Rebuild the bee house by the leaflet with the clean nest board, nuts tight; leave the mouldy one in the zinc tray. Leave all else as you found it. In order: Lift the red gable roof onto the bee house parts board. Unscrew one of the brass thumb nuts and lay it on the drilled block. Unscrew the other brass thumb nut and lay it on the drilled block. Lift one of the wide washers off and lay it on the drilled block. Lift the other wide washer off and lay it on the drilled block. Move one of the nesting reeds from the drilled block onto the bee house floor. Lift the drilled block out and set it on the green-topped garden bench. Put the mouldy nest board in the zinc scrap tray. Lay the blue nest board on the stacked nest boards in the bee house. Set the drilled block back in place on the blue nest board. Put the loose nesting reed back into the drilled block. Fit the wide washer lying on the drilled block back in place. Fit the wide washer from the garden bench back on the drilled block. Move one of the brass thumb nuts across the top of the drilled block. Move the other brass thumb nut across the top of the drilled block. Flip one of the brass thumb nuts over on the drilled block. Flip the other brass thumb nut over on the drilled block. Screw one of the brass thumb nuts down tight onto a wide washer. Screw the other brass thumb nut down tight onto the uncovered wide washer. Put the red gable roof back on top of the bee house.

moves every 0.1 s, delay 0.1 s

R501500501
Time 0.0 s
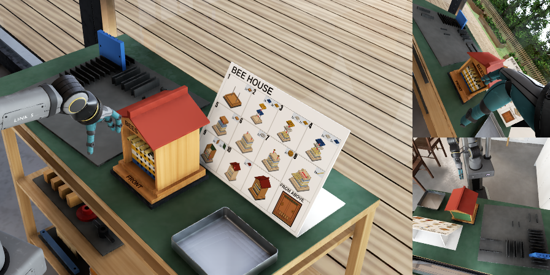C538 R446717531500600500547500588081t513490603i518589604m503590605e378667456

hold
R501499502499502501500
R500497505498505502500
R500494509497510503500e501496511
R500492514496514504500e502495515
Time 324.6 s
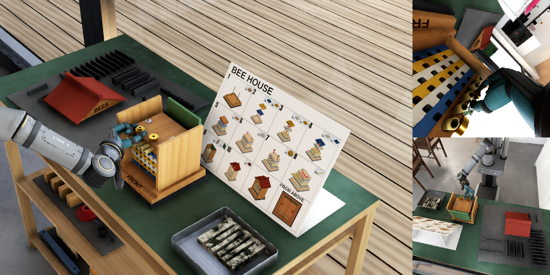C538 R462741573576507564436500577015t513520604i513558605m505536562e377695520

Rt500503500i500495500
Rt500501500i500498499
Rt501507499i501492498m500500499
Rt501514496i502487495m500500497
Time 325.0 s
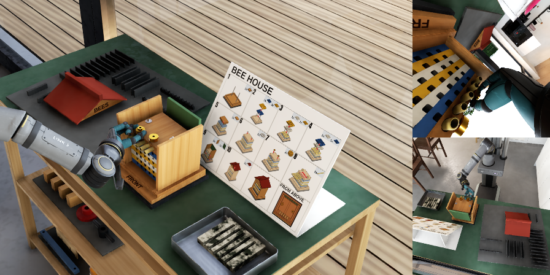C538 R462741573576507564436500577013t513520604i513555605m505536562e377695520

Rt501516495i502485495
Rt501517495i502485495m500500497
Rm500500497
hold
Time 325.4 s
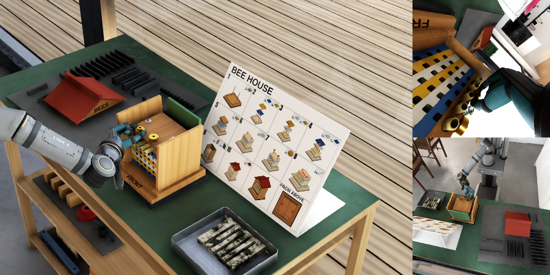C538 R462741573576507564436500577010t513522604i513553605m505536559e377695520

Rm500500497
hold
R500498500
R501490500501500501500m500500498
R501482500504500503500
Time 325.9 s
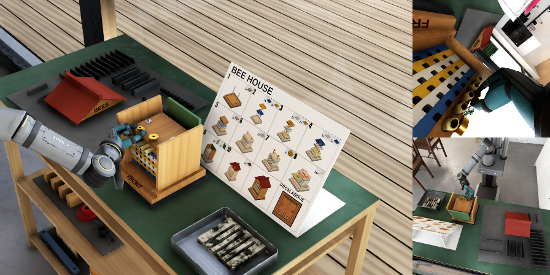C538 R462741573576507564436500577010t512522604i513553605m505536555e377695520

R501480499513501511500
R500485500522502519500m500501499
R501490500530503525500
R501492500533503528500
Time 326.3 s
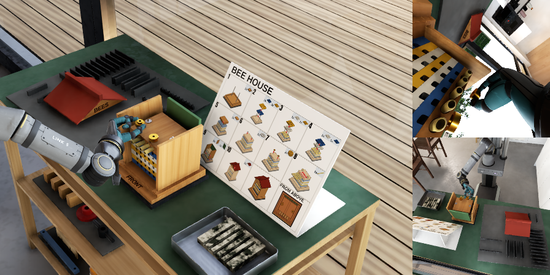C538 R462735573576508564439477576010t512522604i513553605m505537553e377693518

R501493499534503529500
R501494499534503529500
R501496500534504529500
R501497500534504529500
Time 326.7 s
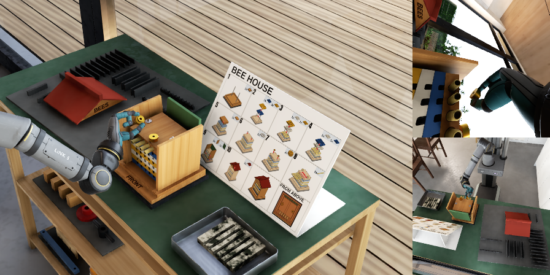C538 R463733573576508564458430558011t512522604i513553605m505537553e380695516

R500497500534504529500
R500498500534504528500
R500498500534504528500
R501500500534504529500e500500501
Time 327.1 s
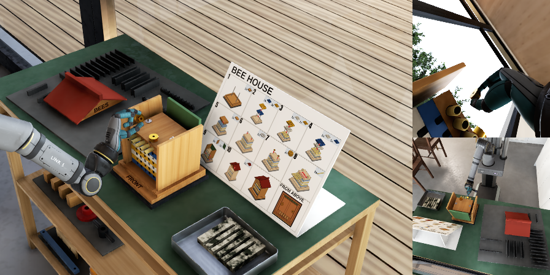C538 R463732573576509564490403524011t512522604i513553605m505537553e382695514

R501500500534504529500
R500501501534505529500
R500501501534505529500
R500502500534505529500
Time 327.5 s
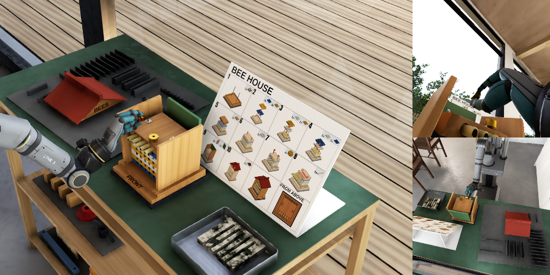C538 R463732573576509564526405483011t512522604i513553605m505537553e382695514

R501502500534504529500
R500503500534505529500
R500504500534505529500
R500505501533505529500
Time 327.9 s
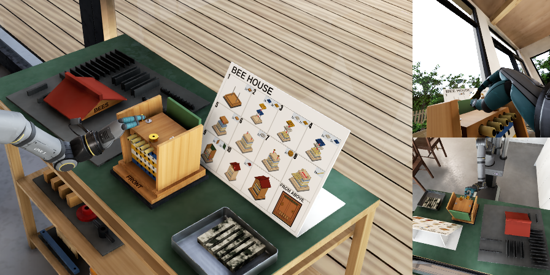C538 R463733573576509564553435446011t512522604i513553605m505537553e381693512

R501505500533504529500
R500506501532504527500
R500509500527504523500
R500511500519503517500
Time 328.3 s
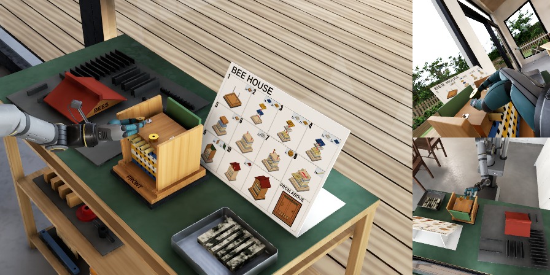C538 R463735574576510564565482426011t512522604i513553605m505537553e381690509

R500509500511502510500
hold
R501501500501500501500
hold
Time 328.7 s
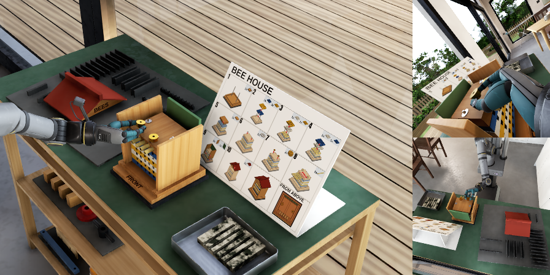C538 R463738574576510564564500423011t512522604i513553605m505537553e381690508

R501499499
R500500499
R500502500t503517495i502487496
R500505501
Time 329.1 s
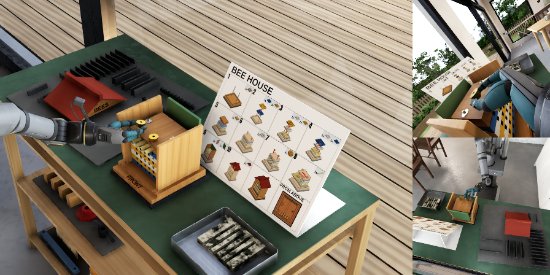C538 R463738574576510564564500424011t512522604i513553605m505537553e381690508

R500506501
R501506500
R501505499
R501504499
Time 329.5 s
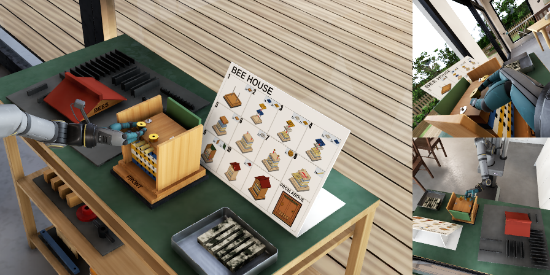C538 R463740574576510564564500424010t513523604i513554605m505537553e382691509

hold
Rt501512497i502489497
Rt500504499i500496499
Rt500499500i500501500
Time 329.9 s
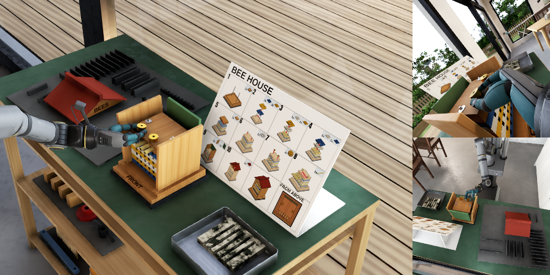C538 R463741574576510564564500424011t513522604i513554605m505537553e382692509

Rt500499500i500501500
Rt500499500i500502500
Rt500498500i500502500
Rt500494500i500506500m500500501
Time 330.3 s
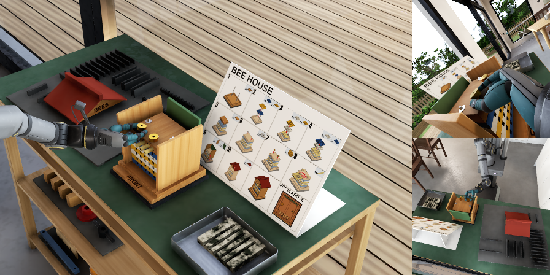C538 R463741574576510564564500424014t512520604i513556605m505537553e382692509

Ri500506500m500499505
Rt500496500m500499506
R500500500m500499506
R499500499i500501500m500500505
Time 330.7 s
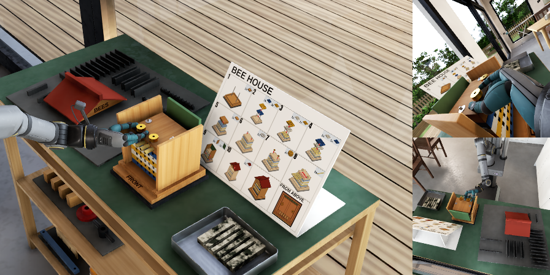C538 R463741574576510564564500424021t512515604i512562605m505536558e382692509

R492498493
R485495486499500501500
R479489481
R478483479499500502500
